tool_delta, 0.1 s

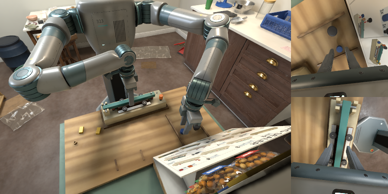R -81 571 511, 0 100 0, -36 0 93, 49. L 191 625 374, 0 100 0, 8 0 -100, 40. Base. Camera 688, 0 73 68, 100 0 0

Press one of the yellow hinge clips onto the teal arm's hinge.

R500501462 L500500500 B500500500
